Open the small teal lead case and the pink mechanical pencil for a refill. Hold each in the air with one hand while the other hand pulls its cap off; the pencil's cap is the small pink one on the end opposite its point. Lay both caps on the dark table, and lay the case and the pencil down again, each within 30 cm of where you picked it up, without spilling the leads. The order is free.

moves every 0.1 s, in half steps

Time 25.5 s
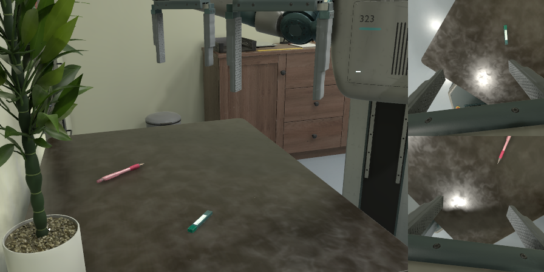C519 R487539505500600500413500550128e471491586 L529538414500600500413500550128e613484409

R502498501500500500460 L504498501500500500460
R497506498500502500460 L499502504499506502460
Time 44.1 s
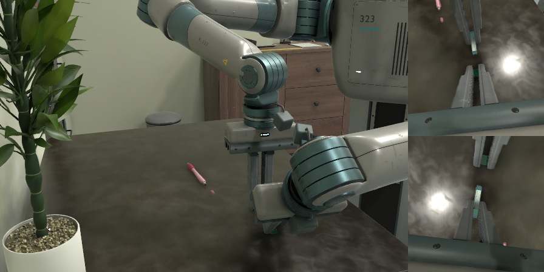C519 R526601434500600500402500482011e478502497 L529599414488571570599500517011e613544406

L504498501
hold
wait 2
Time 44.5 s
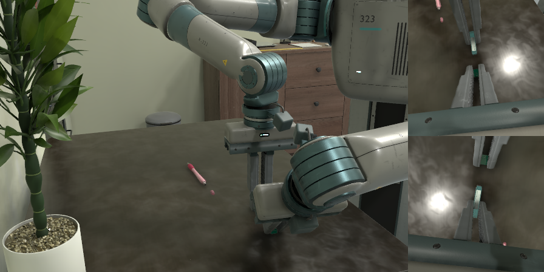C519 R526601434500600500402500482011e478502497 L529599414488571570599500517011e613544406

R502498501500500500539 L504498501500500500539
hold
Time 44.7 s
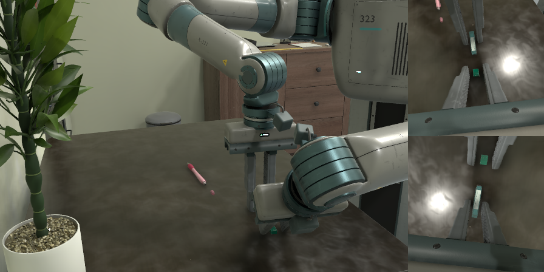C519 R526601434500600500402500482037e478502497 L529599414488571570599500517043e613544406

hold
L502498504
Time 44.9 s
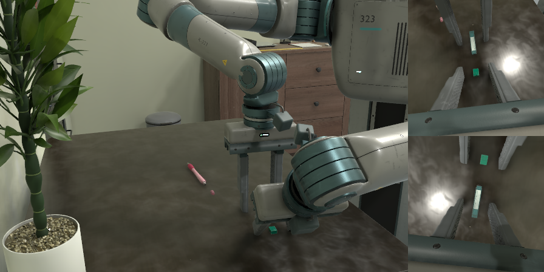C519 R526601434500600500402500482050e478502497 L529599413488571570599500517050e613543406

R502488501 L502488504
R503470502e504478501 L503470502
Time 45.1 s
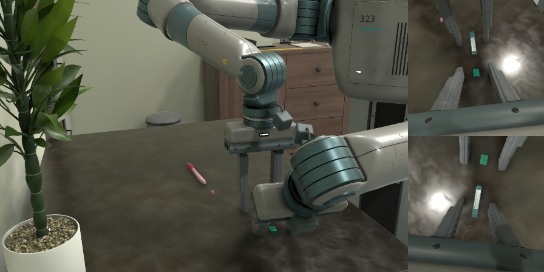C519 R526600434500600500402500482050e478502497 L529598414488571570599500517050e613543406

R502442504 L504442498
R502414511 L505414489
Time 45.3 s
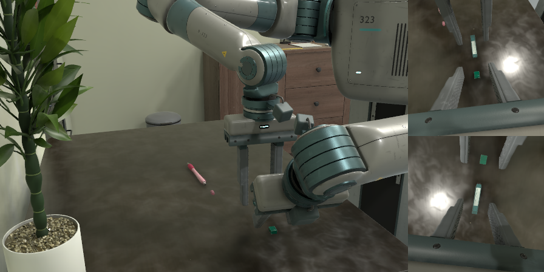C519 R526595434500600500402500482050e478499497 L529594413488571570599500517050e614542405

R500398520 L506396485e494440491
R497392528 L506392477e488432496
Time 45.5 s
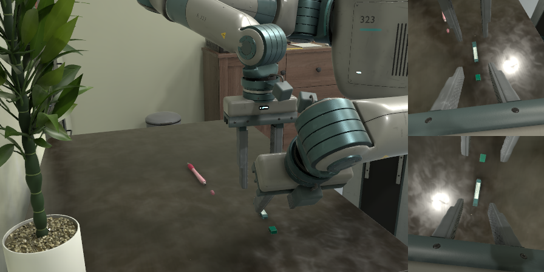C519 R525586436500600500402500482050e477495500 L530584412488571570598500517050e614538403

R497404528 L508404479
R498422523 L508422479
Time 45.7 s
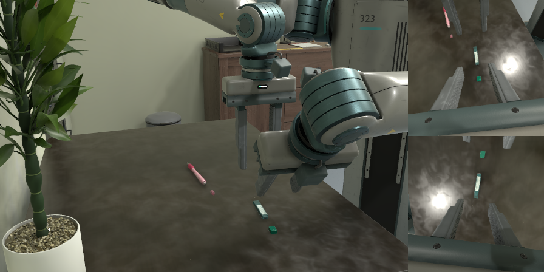C519 R525578438500600500402500482050e477490504 L530576409488571570598500517050e614532403

R501448516 L507448487
R501472508 L505472494
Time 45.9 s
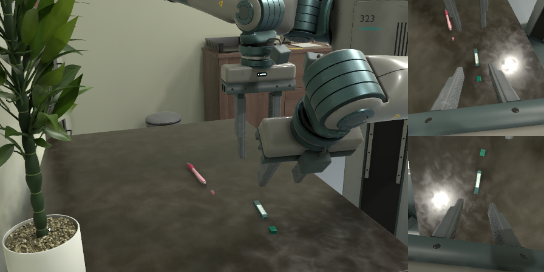C519 R525574439500600500402500482050e476487506 L530572408488571570598500517050e613529403

hold
hold
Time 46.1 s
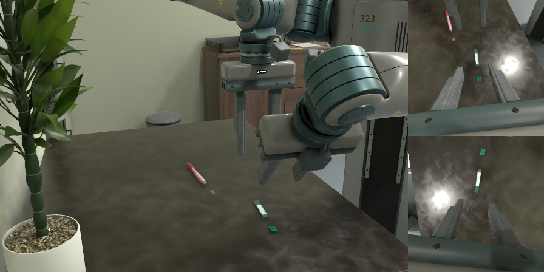C519 R525573440500600500402500482050e476487507 L530572408488571570598500517050e613528403

hold
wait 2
L505498504
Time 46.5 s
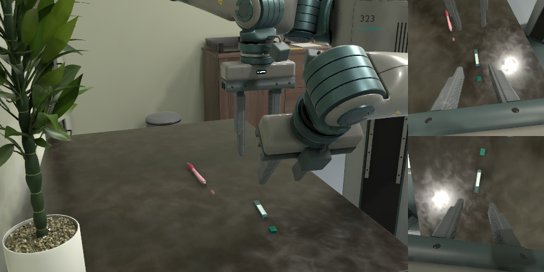C519 R525573440500600500402500482050e476487507 L530572408488571570599500517050e613528403

hold
L505498504
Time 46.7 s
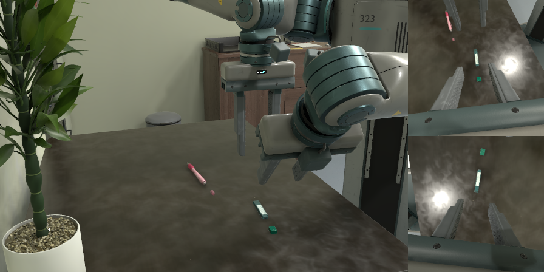C519 R525573440500600500402500482050e476487507 L530572408488571570599500517050e613528403

hold
hold
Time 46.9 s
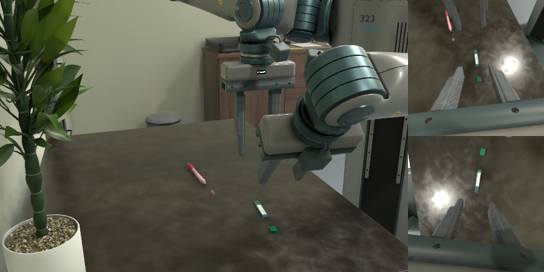C519 R525573440500600500402500482050e476487507 L530572408488571570599500517050e613528403

hold
hold
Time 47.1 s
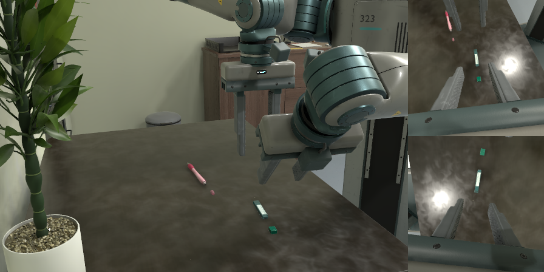C519 R525573440500600500402500482050e476487507 L530572408488571570599500517050e613528403

hold
hold
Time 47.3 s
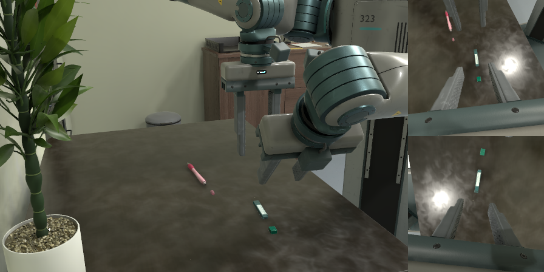C519 R525573440500600500402500482050e476487507 L530572408488571570599500517050e613528403

done
